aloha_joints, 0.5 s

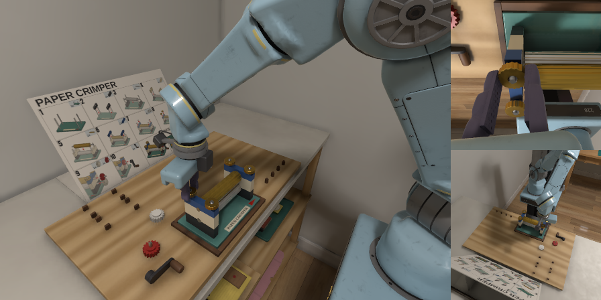R joints -58 37 -50 108 19 61 141, 502 186 932, 0 0 -100, 23 -97 0, 25. Torso joints 477. Camera 207 479 1277, 50 -69 -52, -81 -59 2
[-1.007, 0.647, -0.870, 1.877, 0.337, 1.069, 2.455, 0.35, 0.477]

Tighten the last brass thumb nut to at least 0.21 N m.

[-1.076, 0.690, -0.978, 1.891, 0.405, 1.111, 2.716, 0.00, 0.477]
